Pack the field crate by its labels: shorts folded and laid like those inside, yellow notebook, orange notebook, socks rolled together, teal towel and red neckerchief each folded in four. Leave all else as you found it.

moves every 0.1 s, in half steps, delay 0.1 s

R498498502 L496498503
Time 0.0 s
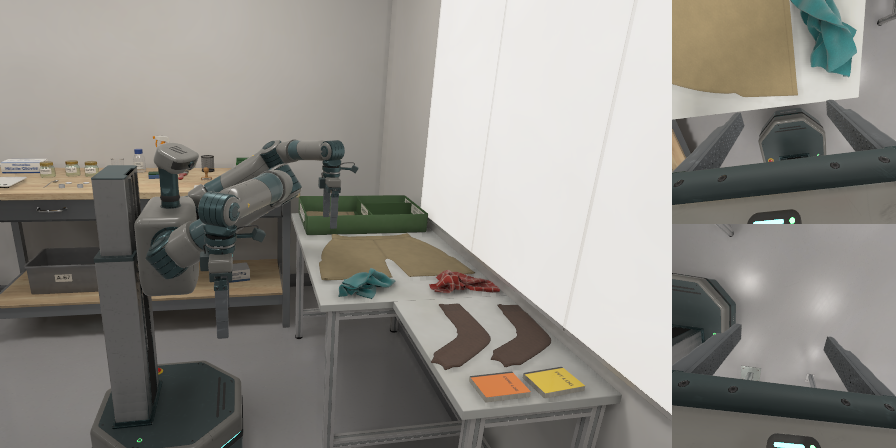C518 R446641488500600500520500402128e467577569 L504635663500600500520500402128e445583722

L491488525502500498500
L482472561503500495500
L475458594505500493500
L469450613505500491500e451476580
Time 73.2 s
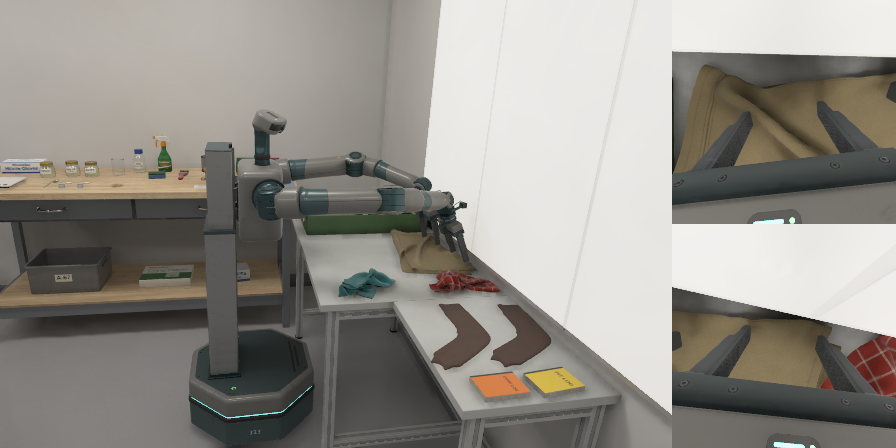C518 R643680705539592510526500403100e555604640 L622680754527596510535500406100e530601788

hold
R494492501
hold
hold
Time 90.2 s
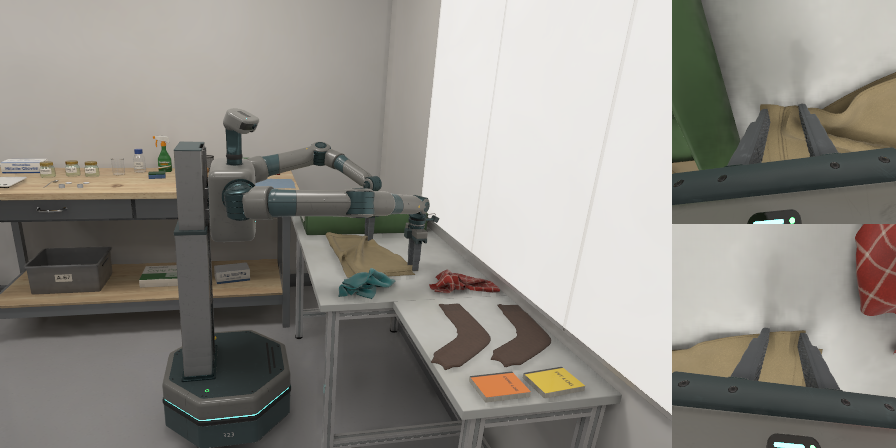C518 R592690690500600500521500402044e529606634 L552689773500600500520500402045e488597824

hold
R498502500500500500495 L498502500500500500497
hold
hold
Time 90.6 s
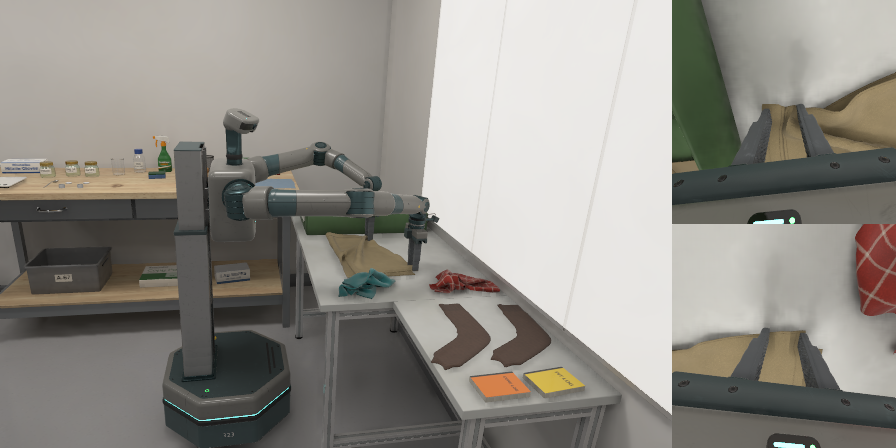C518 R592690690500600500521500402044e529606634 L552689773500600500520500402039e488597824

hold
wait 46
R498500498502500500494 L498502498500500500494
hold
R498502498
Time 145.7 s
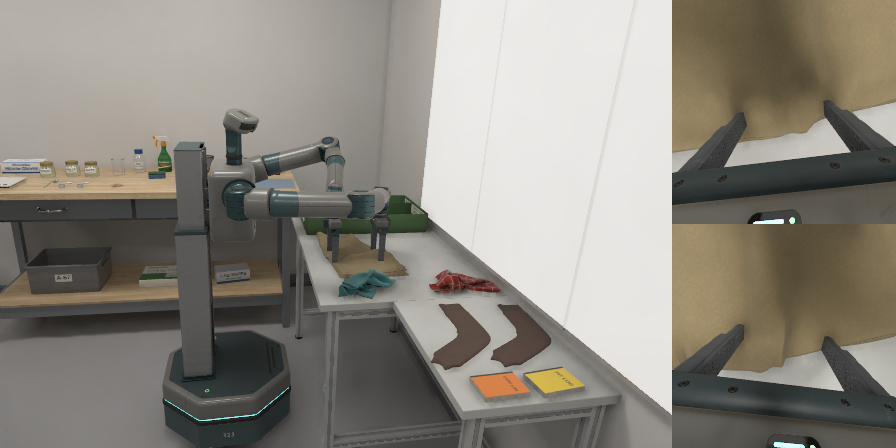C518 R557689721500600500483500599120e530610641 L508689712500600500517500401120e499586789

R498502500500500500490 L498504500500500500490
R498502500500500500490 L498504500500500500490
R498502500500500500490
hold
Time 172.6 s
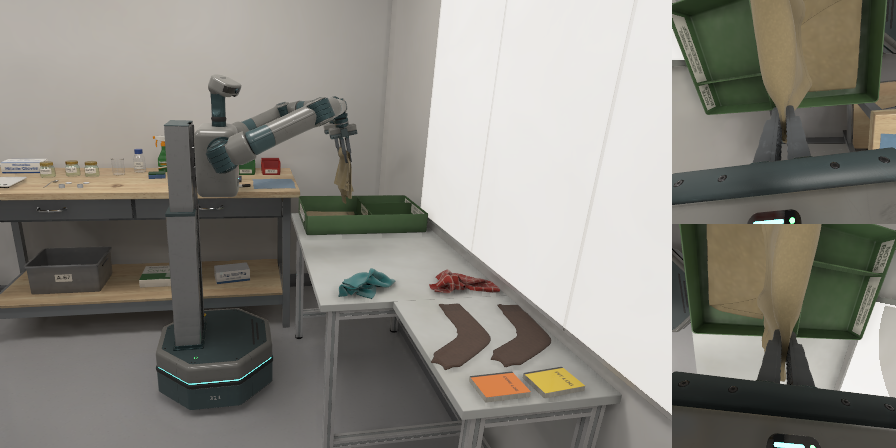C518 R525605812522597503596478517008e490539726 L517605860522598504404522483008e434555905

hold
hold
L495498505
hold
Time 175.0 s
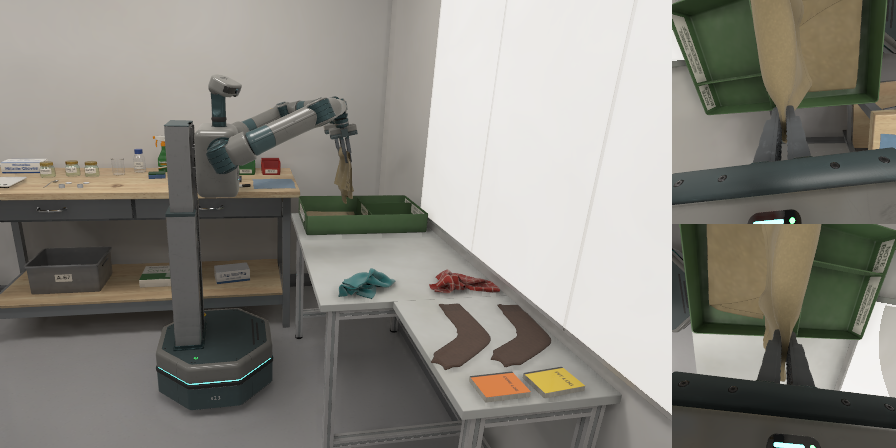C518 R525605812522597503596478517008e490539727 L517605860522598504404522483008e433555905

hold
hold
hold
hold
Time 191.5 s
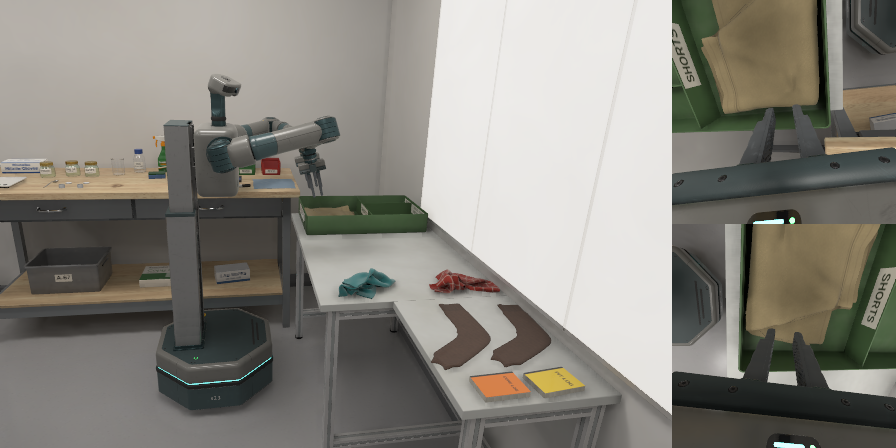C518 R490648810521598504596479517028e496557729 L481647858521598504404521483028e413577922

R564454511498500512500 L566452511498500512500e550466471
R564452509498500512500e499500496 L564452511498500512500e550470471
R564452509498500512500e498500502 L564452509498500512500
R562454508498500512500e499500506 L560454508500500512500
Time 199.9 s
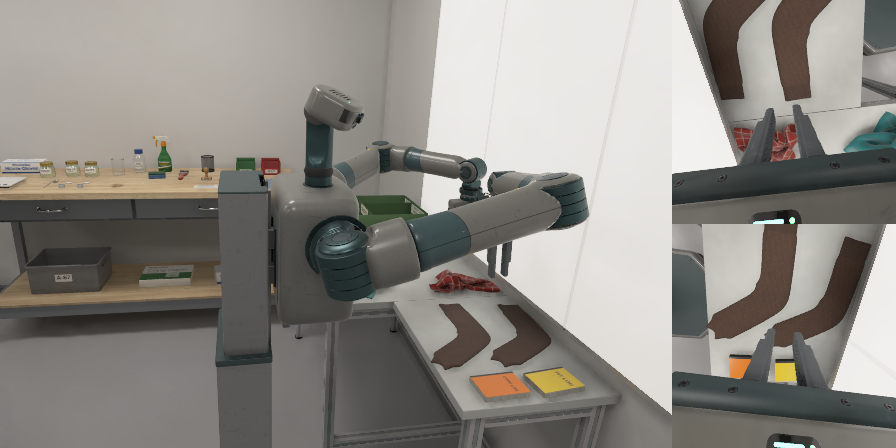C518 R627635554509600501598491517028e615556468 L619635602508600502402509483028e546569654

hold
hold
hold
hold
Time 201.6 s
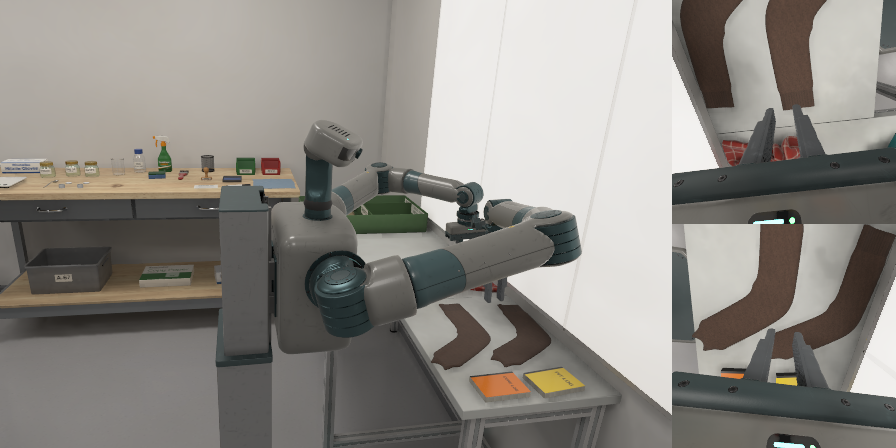C518 R627655554509600501598491517028e615575469 L618655602508600502402509483028e546588654

hold
hold
L498500498
hold
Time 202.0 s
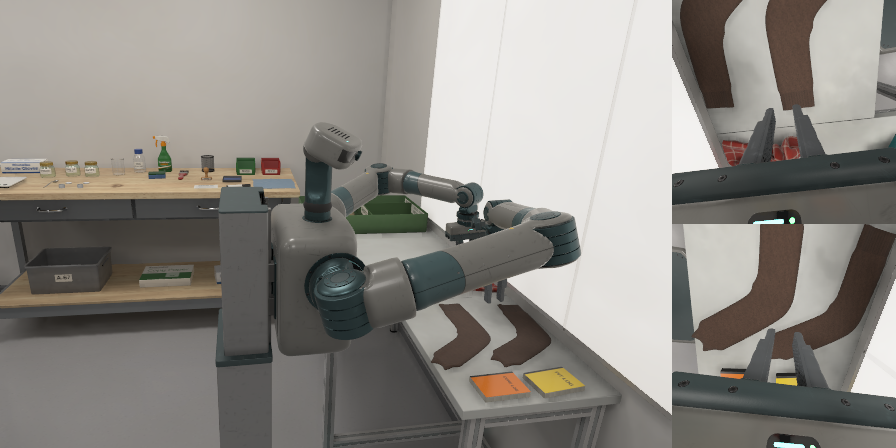C518 R627655554509600502598491517028e615576469 L618655602509600502402509483028e546589654

R501500492500500500540 L497500492500500500540
R517506465500498502540 L492502473500500502540
R536516436499496504540 L487504449500500502540
R550522412499496506540 L484506432501498504540
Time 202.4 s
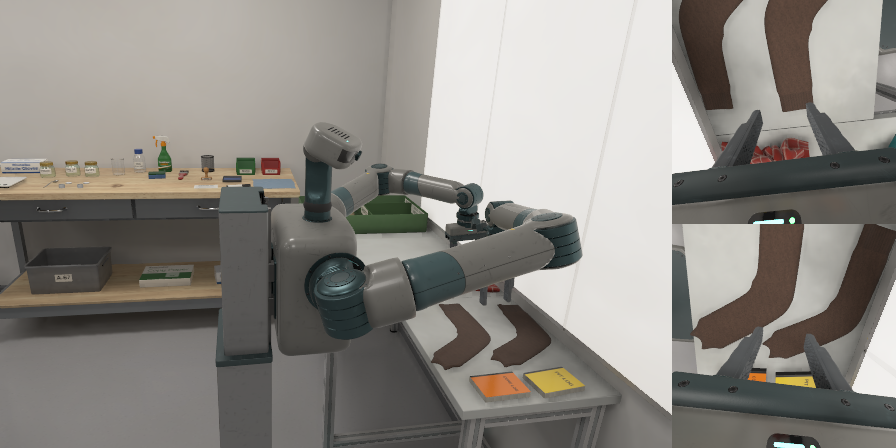C518 R628656551508600501598492518070e615576467 L618656600508600501402508483068e547589654

R553524404499494506540 L483506426501498504540
R553524404499494506525e513524421 L482506426499498504520
R551524406499494504500e510522426 L480506428
R553524406499494504500e508524428 L480508428498498502500
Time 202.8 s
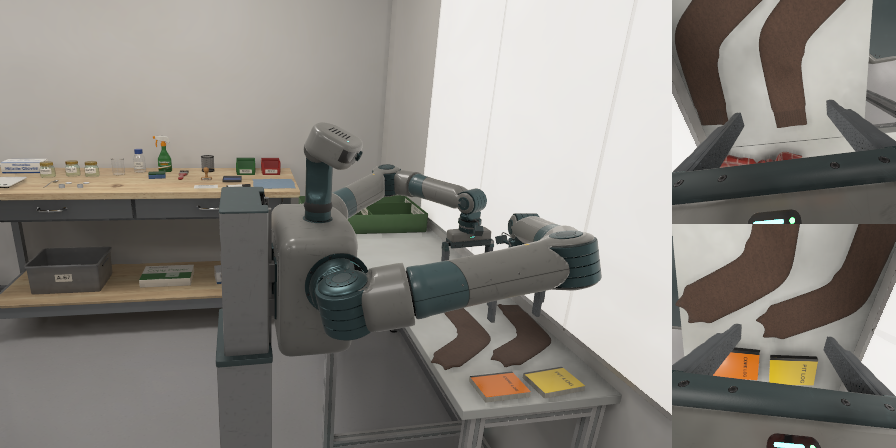C518 R638661534504600501598496522128e618581451 L615657587506600502402506482128e553589649

R553524406499494504500e506526430 L482508426499498504500
R555524403499494506500e505528433 L482508426
R552528408499496506500e501526437 L482508426499500504500
R542534425499496504500e502530453 L482508426499500504500e541496464
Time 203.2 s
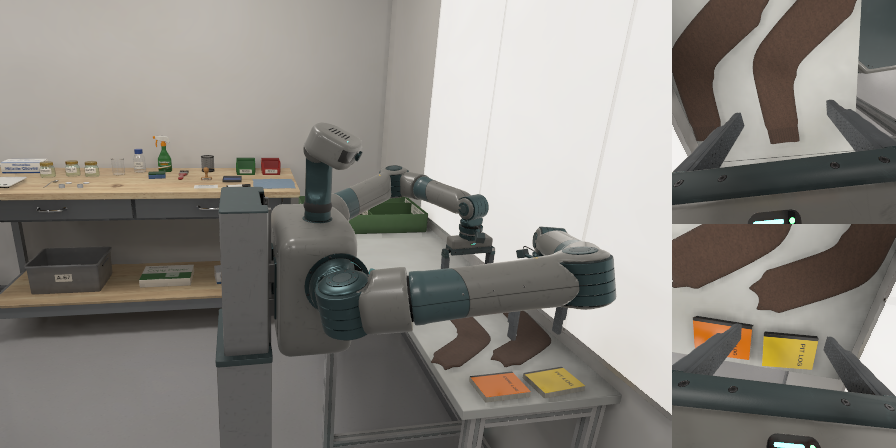C518 R646665521501600501597499525128e619584441 L612659576504600501402504481128e558589645

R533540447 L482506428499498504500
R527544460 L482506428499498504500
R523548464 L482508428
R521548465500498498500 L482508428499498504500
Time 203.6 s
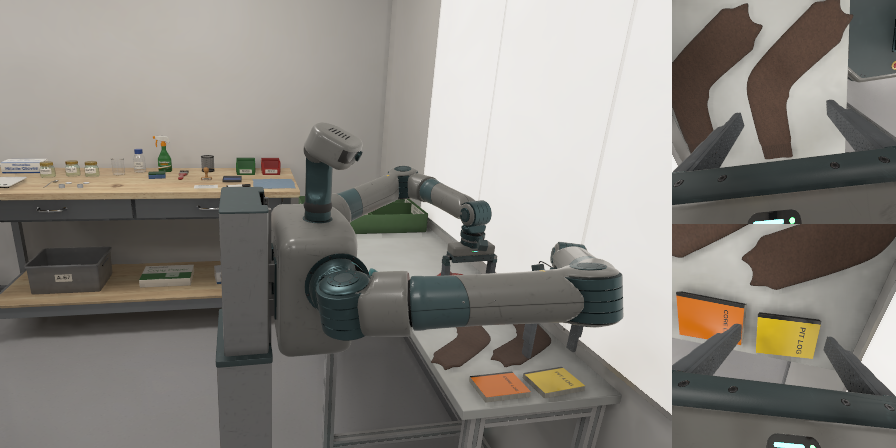C518 R652672511500600500597500526128e619589434 L609660565502600501402502480128e565588638

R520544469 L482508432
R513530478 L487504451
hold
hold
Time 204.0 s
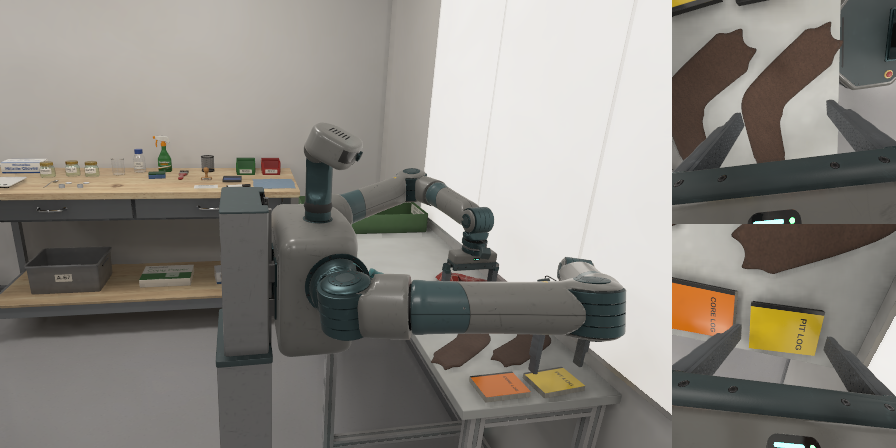C518 R655679506500600500596500527128e619594431 L607661554500600501402500479128e571588632

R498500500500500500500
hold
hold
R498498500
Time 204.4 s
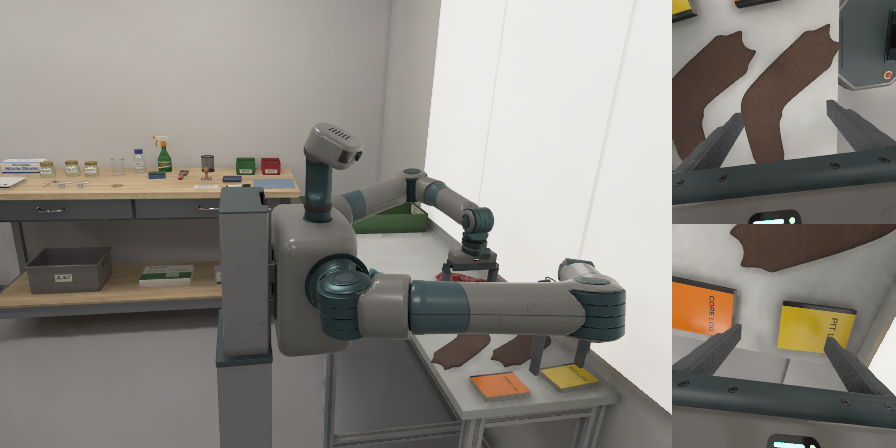C518 R655679506500600500596500527128e619594431 L607661554500600500402500480128e572588631

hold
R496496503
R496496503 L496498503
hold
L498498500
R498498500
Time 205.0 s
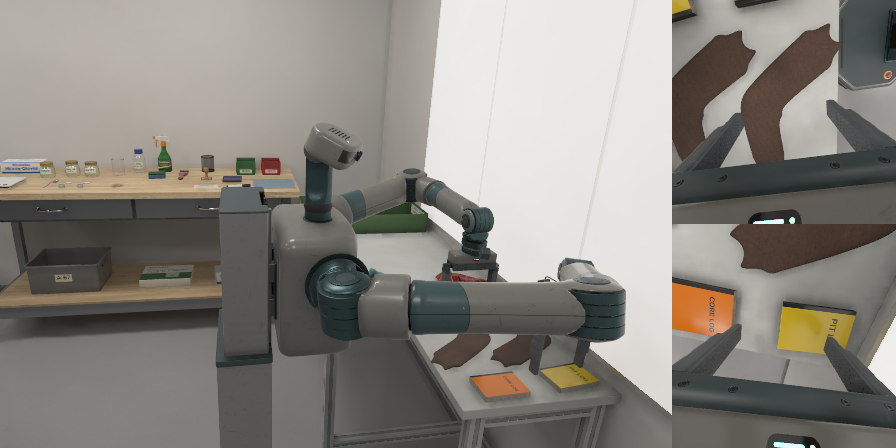C518 R655679507500600500596500527128e619594431 L607661554500600500402500480128e571588631

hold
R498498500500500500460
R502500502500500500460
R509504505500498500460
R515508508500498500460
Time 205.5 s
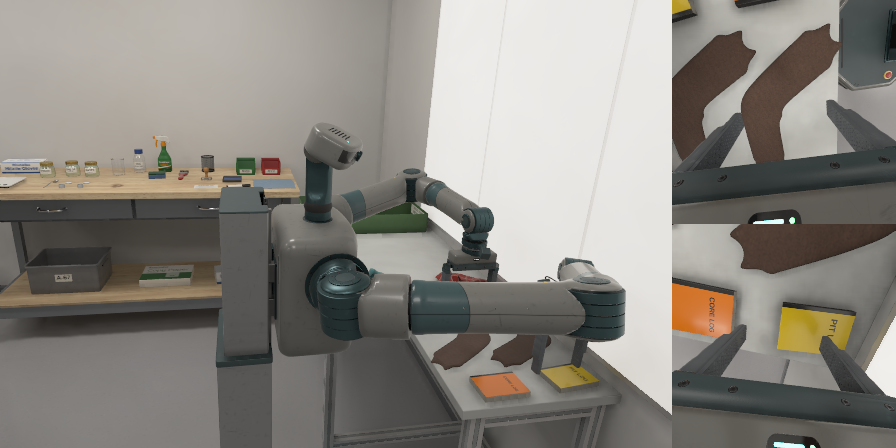C518 R655679507500600500596500527098e619594431 L607661554500600500402500480128e571588631

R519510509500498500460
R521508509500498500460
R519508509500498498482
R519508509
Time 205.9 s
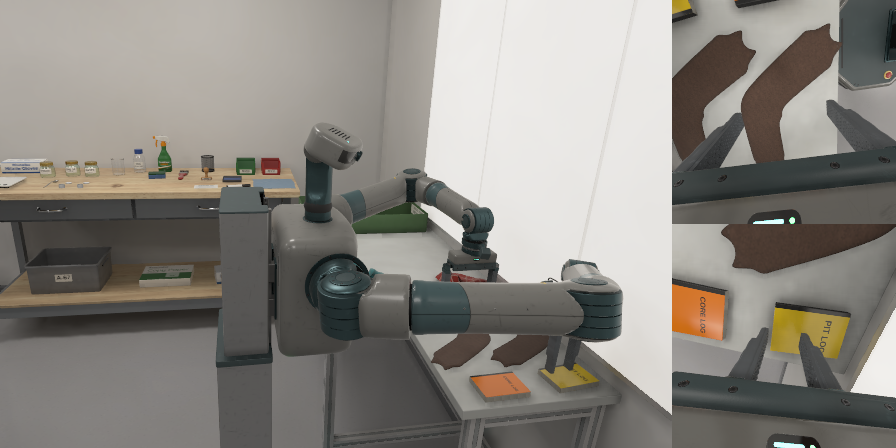C518 R659681509499600500596500528043e620596435 L607661554500600500402500480128e571588631

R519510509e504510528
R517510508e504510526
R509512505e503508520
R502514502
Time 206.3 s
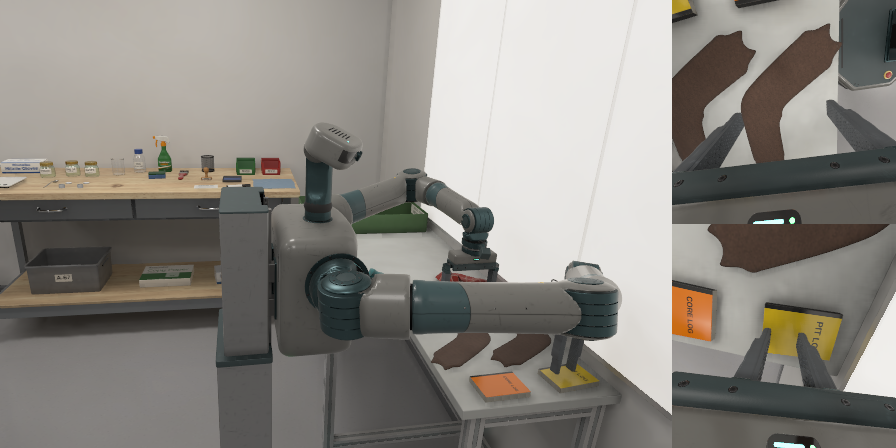C518 R662682510500600500596500529040e620597437 L607661554500600500402500480128e571588631

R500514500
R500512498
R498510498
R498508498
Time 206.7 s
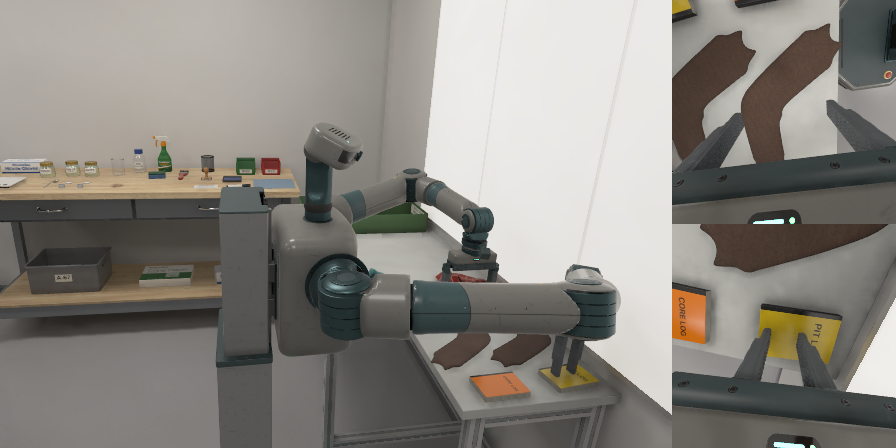C518 R663685510500600500596500529040e620598438 L607661554500600500402500480128e571588631

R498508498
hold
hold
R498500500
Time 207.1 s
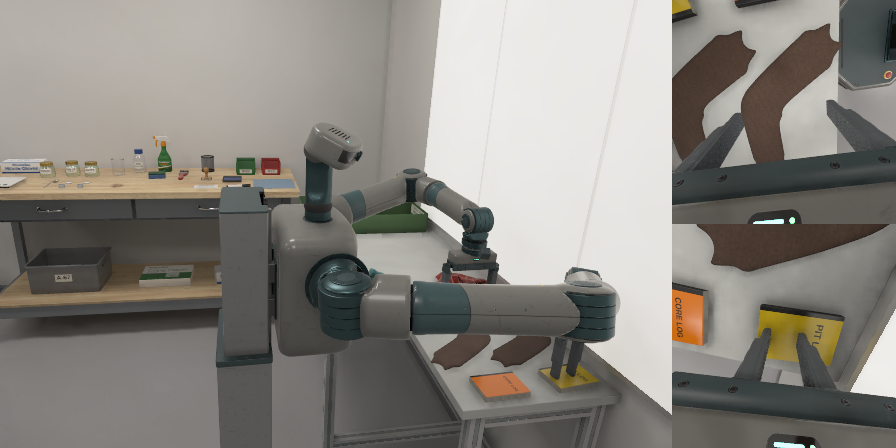C518 R662686510500600500596500529040e620599438 L607661554500600500402500480128e571588631

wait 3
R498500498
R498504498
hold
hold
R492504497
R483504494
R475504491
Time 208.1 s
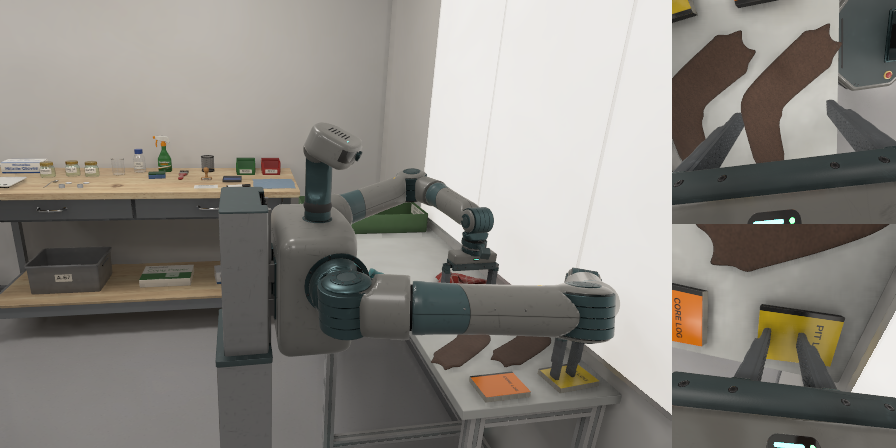C518 R662687510500600500596500529040e620600438 L607661554500600500402500480128e571588631

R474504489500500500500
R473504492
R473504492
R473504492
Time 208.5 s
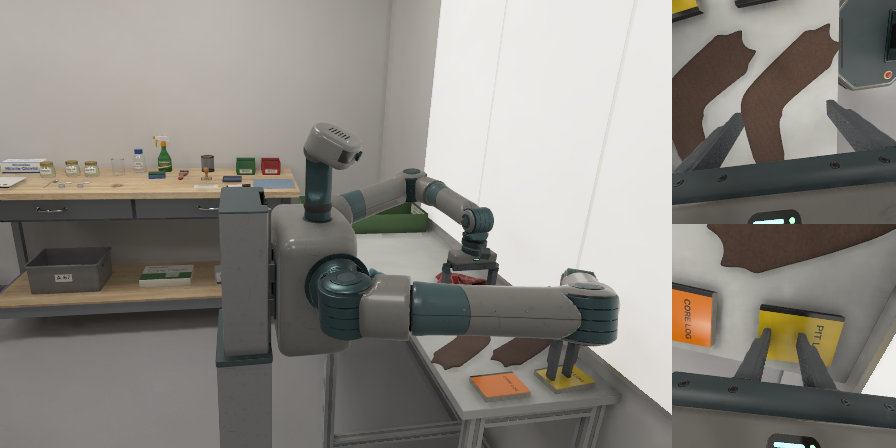C518 R659687509500600500596500529040e620599435 L607661554500600500402500480128e571588631

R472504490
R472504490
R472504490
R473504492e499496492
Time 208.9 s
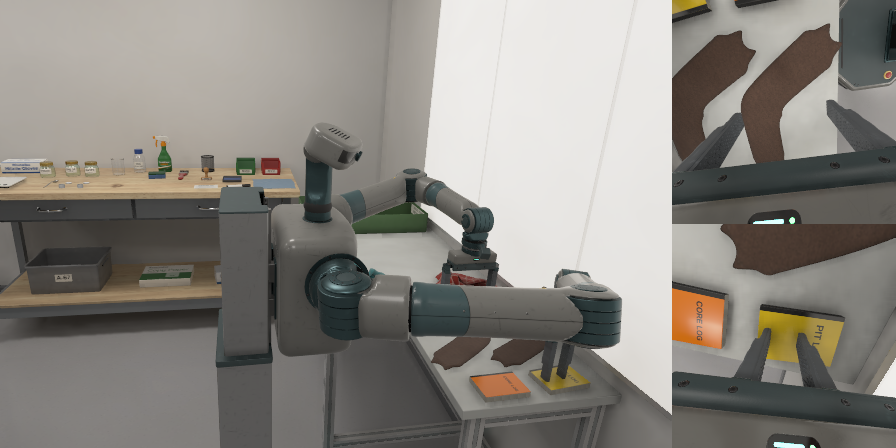C518 R655687508500600500596500529040e620599433 L607661554500600500402500480128e571588631

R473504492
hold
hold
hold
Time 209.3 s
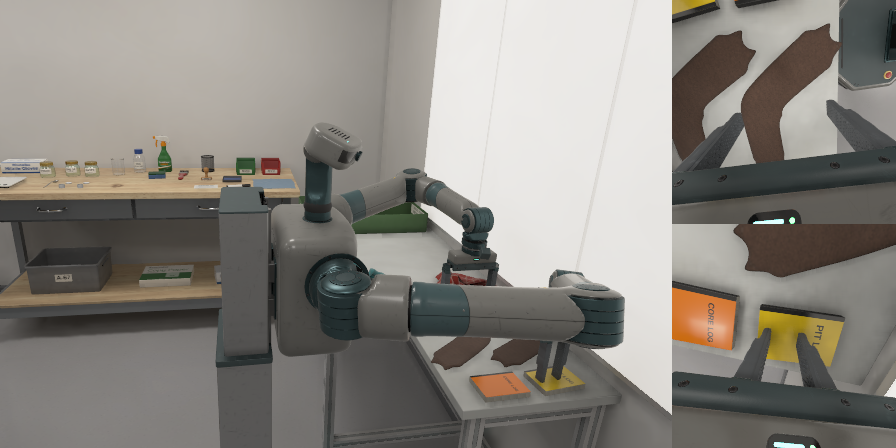C518 R651687507500600500596500529040e619597430 L607661554500600500402500480128e571588631

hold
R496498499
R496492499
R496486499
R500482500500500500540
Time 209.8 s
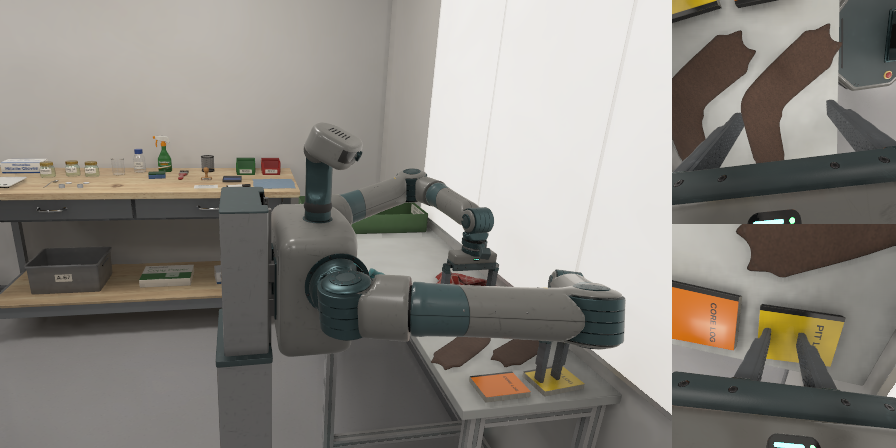C518 R651686507500600500596500529040e619597430 L607661554500600500402500480128e571588631

R506486503500500500540
R513492506500500500540
R517498508500500500540
R519500507500500500540
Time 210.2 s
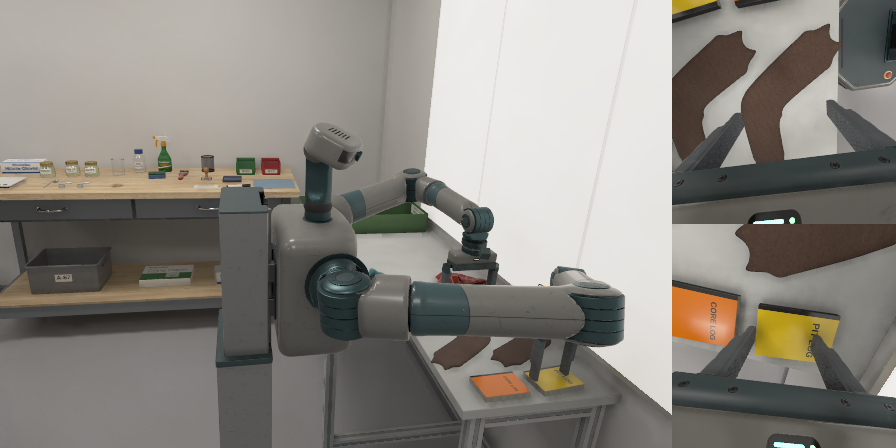C518 R652685507500600500596500529101e619596431 L607661554500600500402500480128e571588631

R519502507500500500512
R519502507
R513500506
hold
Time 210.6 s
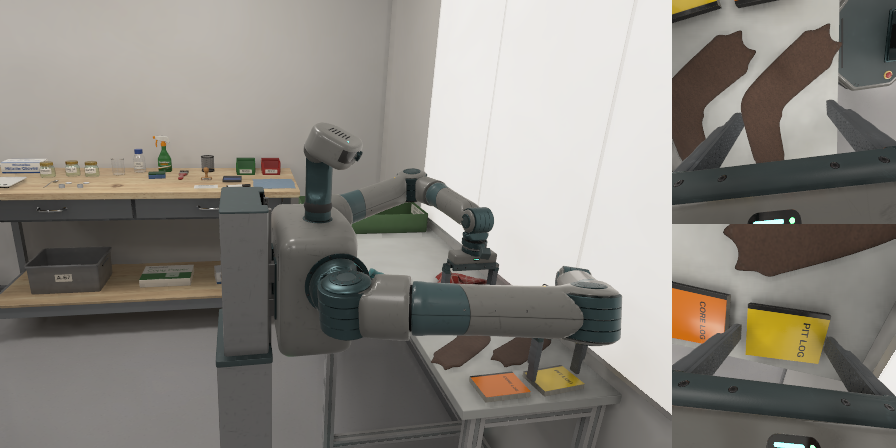C518 R656685509499600500596501529128e620598434 L607661554500600500402500480128e571588631

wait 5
R498500498
hold
hold
R498500498
R497502496
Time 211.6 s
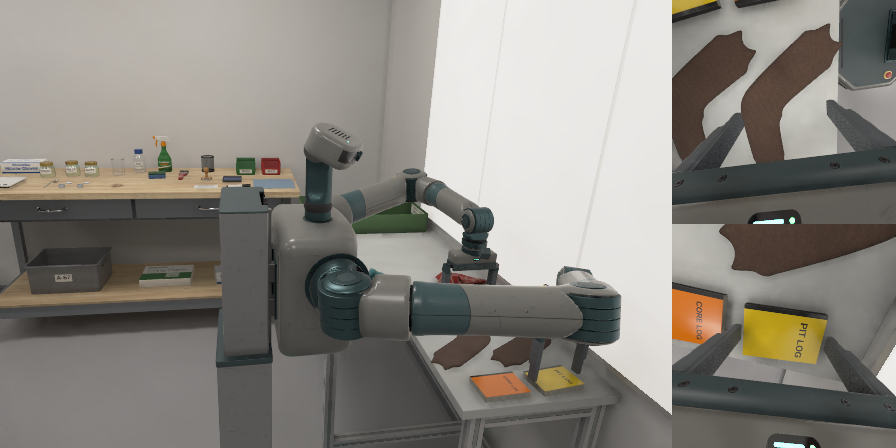C518 R656685509500600500596500529128e620598434 L607661554500600500402500480128e571588631

R497504496
R498508498
R498508500
R498508500
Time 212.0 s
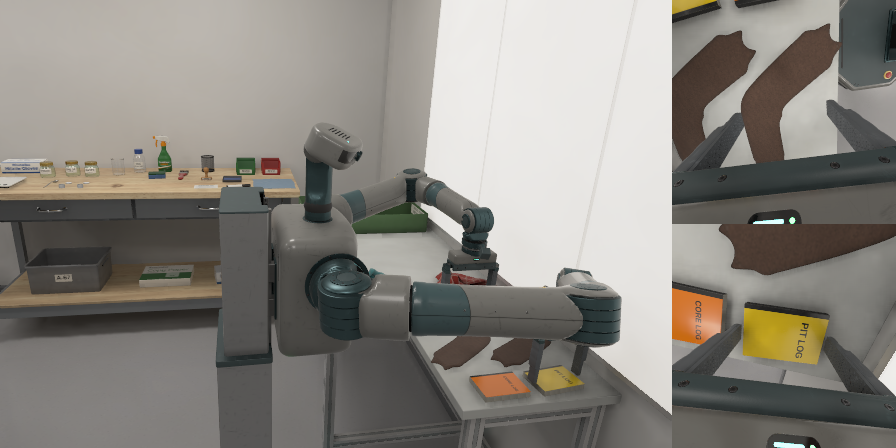C518 R656687508499600500596501529128e620599434 L607661554500600500402500480128e571588631

hold
hold
hold
R498504500
R498506500
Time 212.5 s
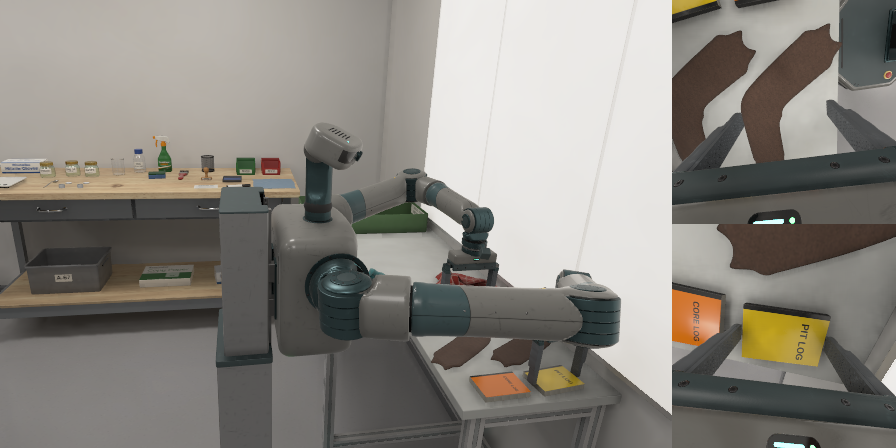C518 R656688508500600500596500529128e620599434 L607661554500600500402500480128e571588631

R498510500
R498510498
hold
hold
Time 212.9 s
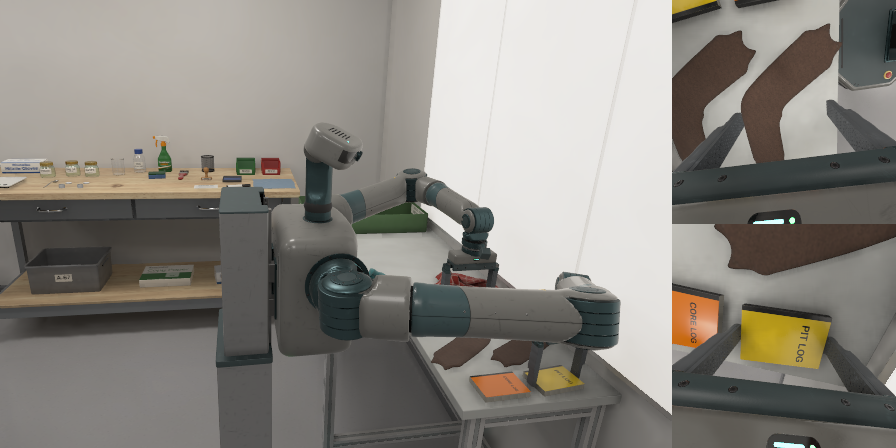C518 R656689509500600500596500529128e620600434 L607661554500600500402500480128e571588631

hold
R498498500500500498484
hold
hold
hold
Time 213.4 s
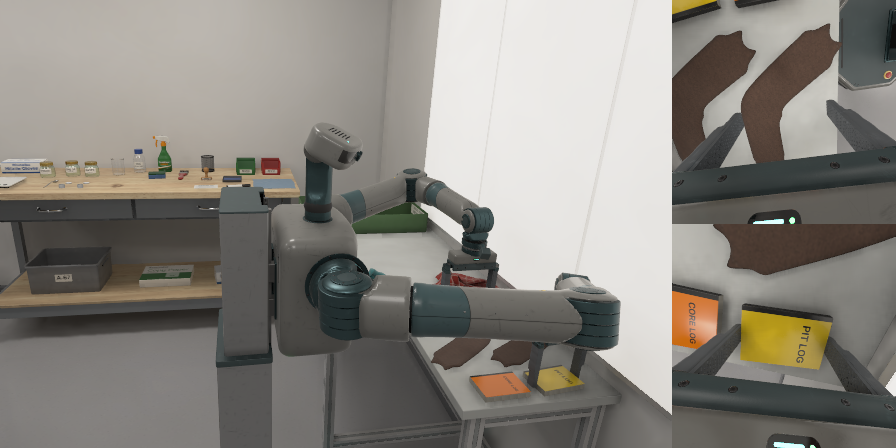C518 R656690508500600500596500529124e620600434 L607661554500600500402500480128e571588631

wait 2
R498482498
R496464499e498478498
R496448499e498470498
R494442499e498470500
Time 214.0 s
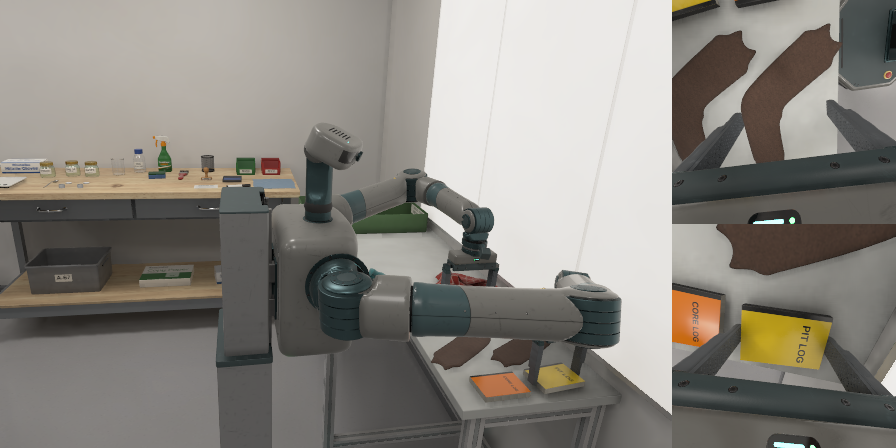C518 R656687508500600500596500529124e620599434 L607662554500600500402500480128e571588631

R494442497e498474498
R493442493e497474496
R490438475e492468475
R483434454e487464451
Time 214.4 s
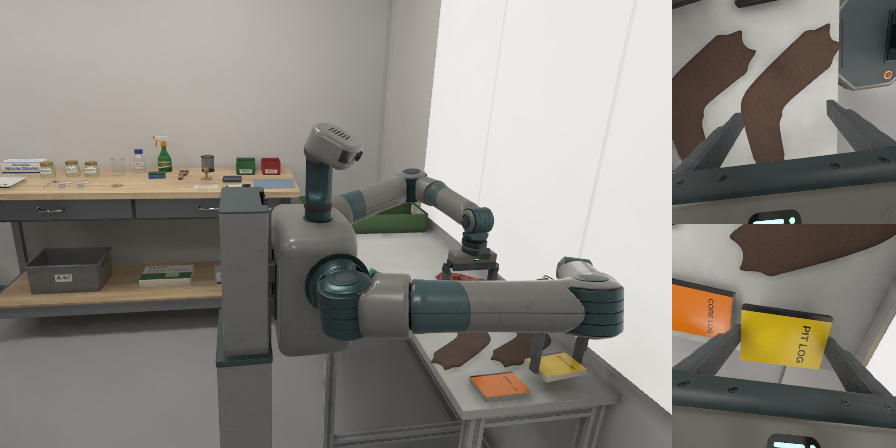C518 R655677508500600500596500529124e619594433 L607661554500600500402500480128e571588631

R481430434e483462434
R476430427500500502500e480464430 L499498494
R478430426e478466432 L504506469
R478432426e477470435 L510514440
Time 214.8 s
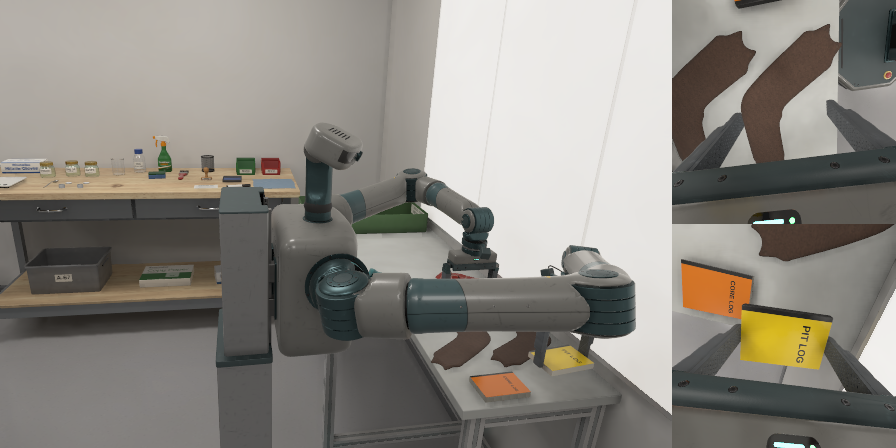C518 R652666498501600500596499529124e616587423 L607661554500600500402500480128e571588631

R478432426e472470431 L515522417
R477434422e470472431 L517522409
R478446412500502500500e467482424 L517524407
R476462402500504500500e462488416 L517522407
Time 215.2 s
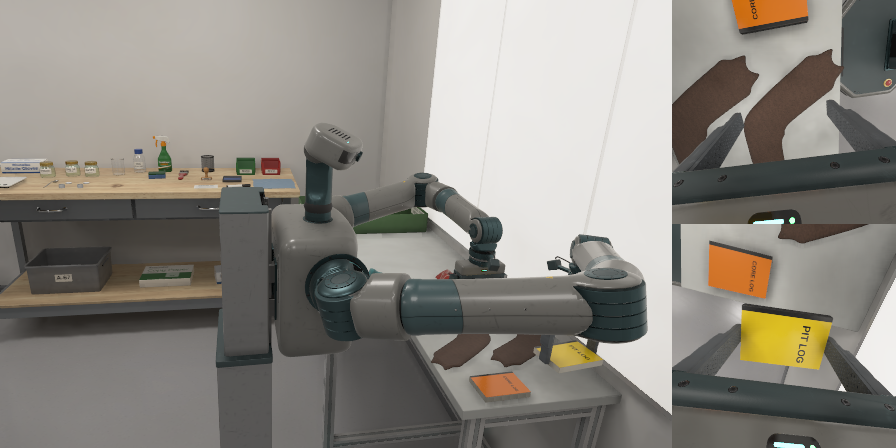C518 R649656485500600500596500529124e612581410 L609665541500600501402500480128e579589622

R477476392500506500500 L517524407
R476482388500508502500 L519522406e543516417
R476484388498508502500 L517524407e540512412
R476482388498508500500 L517524409
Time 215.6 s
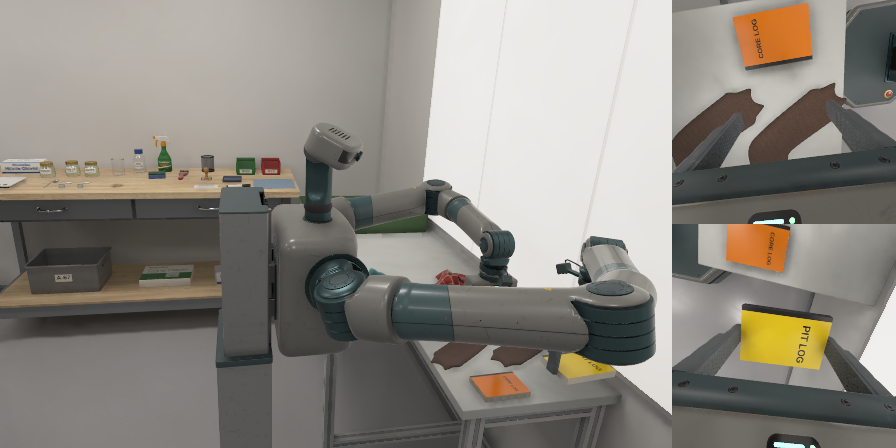C518 R645652468500600501597499525124e604580395 L612669525500600501402500479128e587592607

R475482390498508500500 L515524409
R477482396 L516526411
R483486426500504500500 L514536425
L512548442
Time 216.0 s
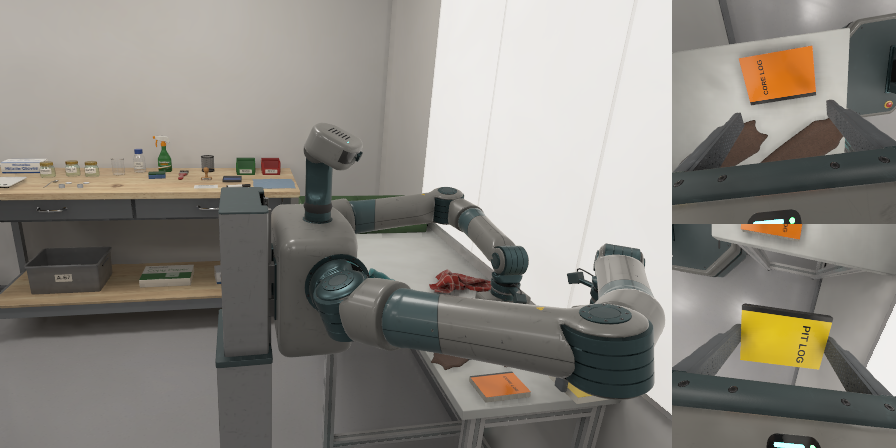C518 R641649448500600501598500521124e592582378 L616674508500600501402500479128e593595589

R494496489498502500500 L510558456
L507560463
L504542473
L500522486
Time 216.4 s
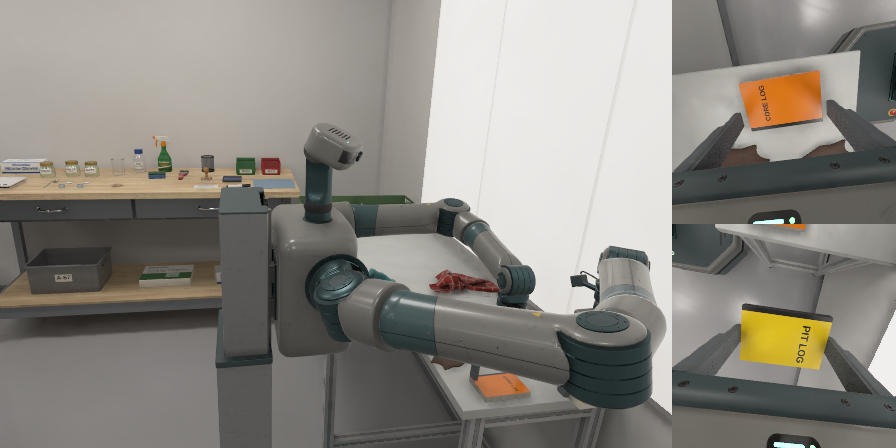C518 R641649447500600500598500521124e592583377 L617684502500600501402500480128e595602582

hold
hold
hold
hold
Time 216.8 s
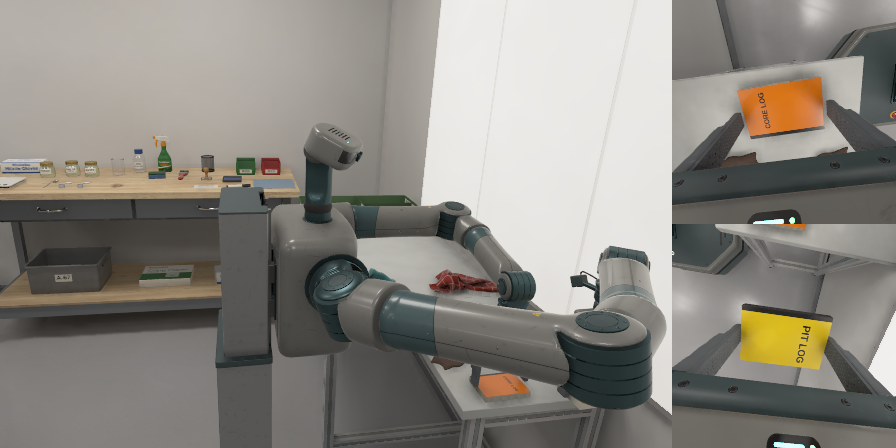C518 R640649446500600500598500520124e592583377 L617685501500600500402500480128e595603581

hold
hold
R496496503 L496498503
hold
hold
R498496502
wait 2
L500500498
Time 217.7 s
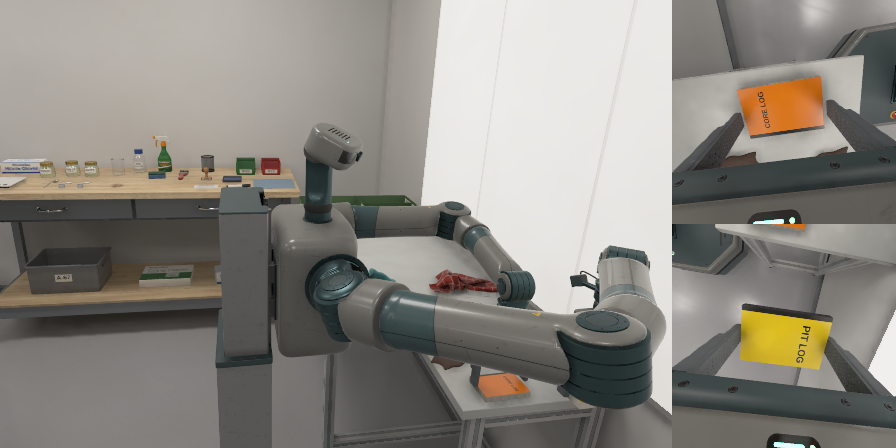C518 R641649446500600500598500520124e592582377 L617685501500600500402500480128e595603582

L501504496
L501506496
L500508498
L498510500
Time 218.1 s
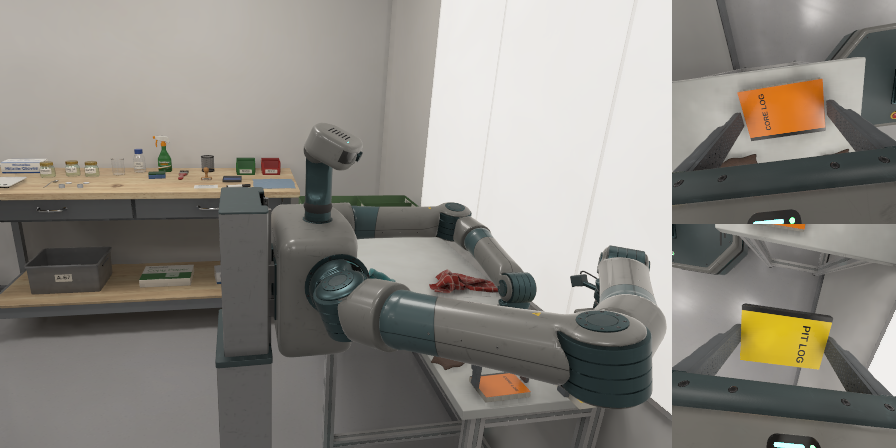C518 R641649446500600500598500520124e592582377 L618686500500600500402500480128e595603581

L498510502
hold
hold
hold
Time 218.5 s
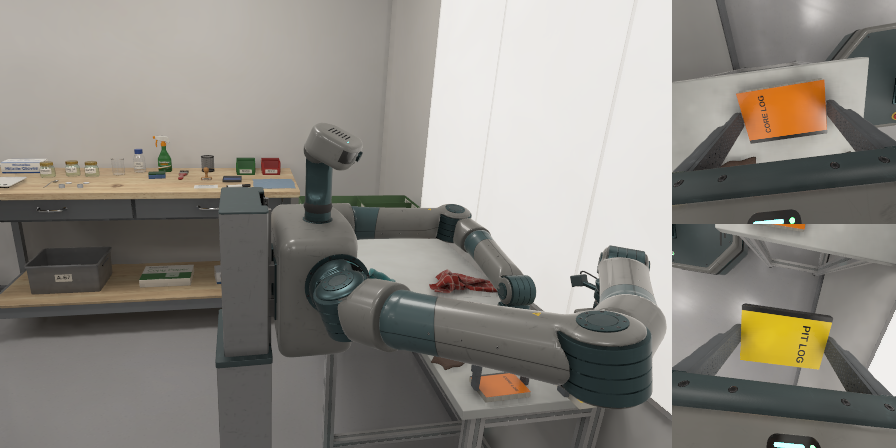C518 R641649447500600500598500520124e592582377 L618688500500600500402500480128e595605581

hold
L496502501
L496506501e500502498
L498510500e501504496
L498510502
hold
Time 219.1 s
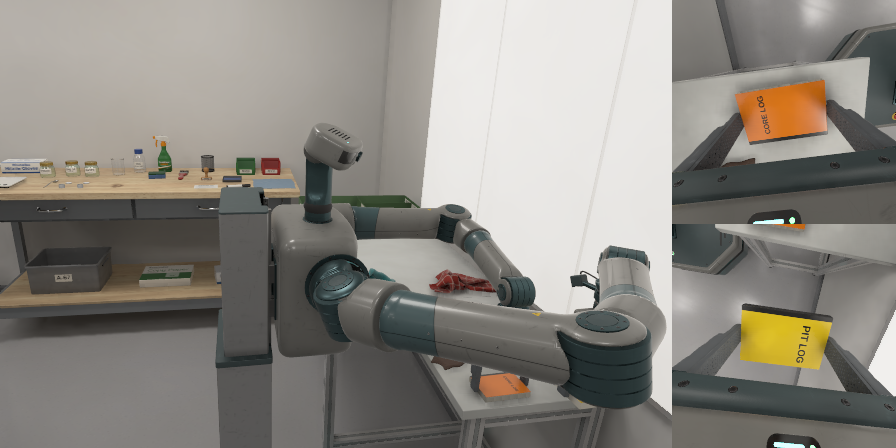C518 R641649447500600500598500520124e592583377 L618689500500600500402500480128e595605581

hold
hold
L498498500500500500484
hold
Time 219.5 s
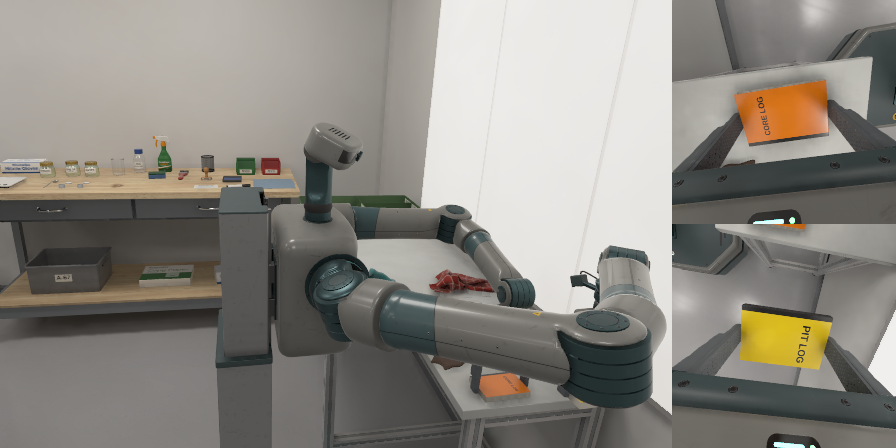C518 R641649447500600500598500520124e592582377 L618690500500600500402500480128e595605581

hold
hold
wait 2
L496480503
L496464503
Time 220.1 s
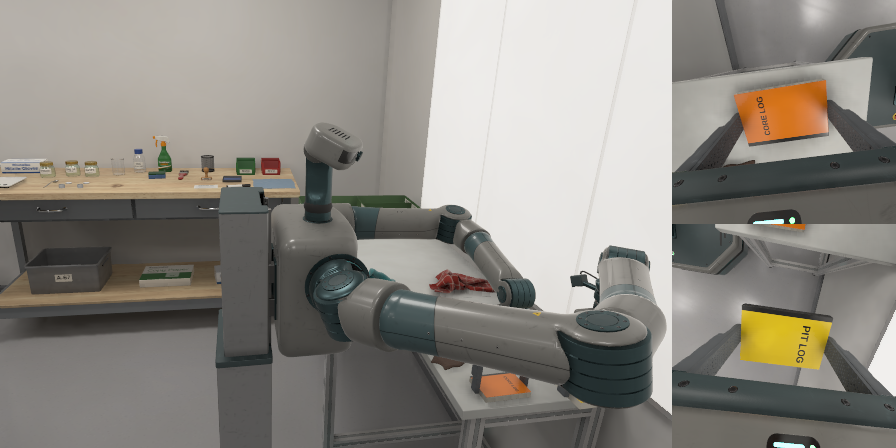C518 R641649447500600500598500520124e592582377 L618690500500600500402500480124e595605580

L498448502
R496496503 L496444503
L498444502
R497496506 L497442506
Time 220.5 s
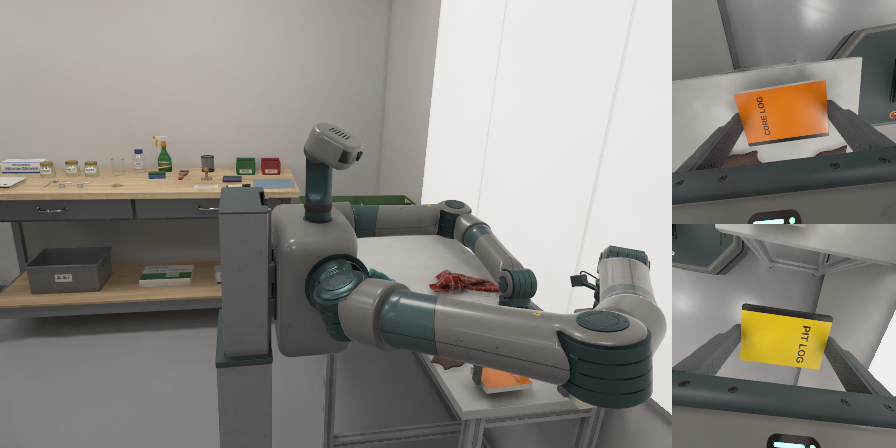C518 R640649447500600500598500520124e592582377 L618682500500600500402500480124e595601581

R496494527e513490518 L495436533e490460532
R493492549e523486533 L491430564e483454563
R489490568e530482544 L488426589e475454582
R487488577e533484550 L488424599e470456589
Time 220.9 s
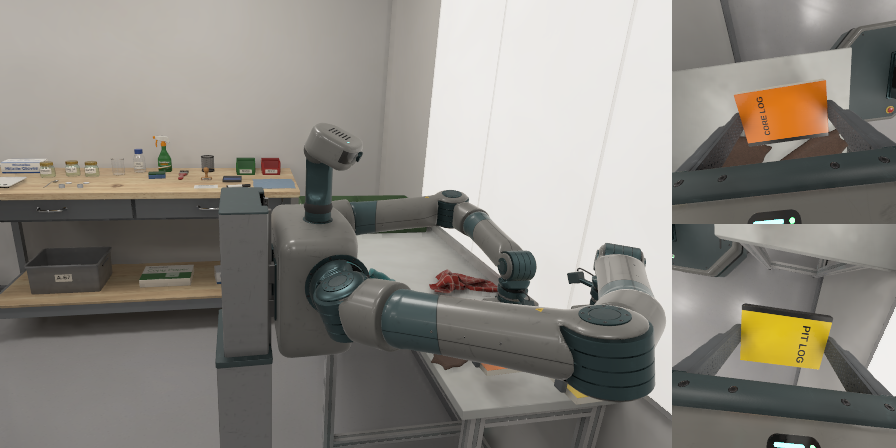C518 R640648453500600500598500520124e595580381 L617670508500600500402501480124e593593590

R487488577e534486552 L488422599e466458588
R488490574e534486554 L488422599e461458584
R488490574e532488556 L487422597e461462582
R489490576502500500500e532488558 L488426601e455464583
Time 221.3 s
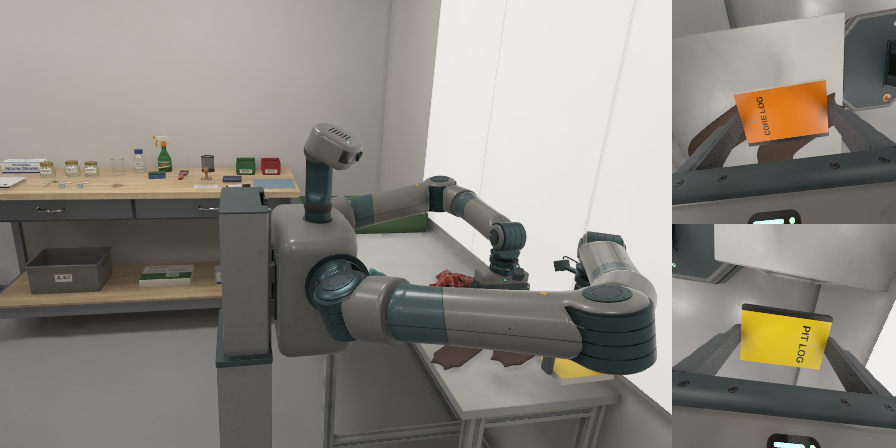C518 R639647465500600500598500520124e600578390 L616658525500600500402500480124e587585605

R489490576e531488560 L489440609e450474590
R489490576e531488560 L491456620e444486593
R489488576e529488563 L491468626e439496595
R489488576e527488565 L492474628e436500594
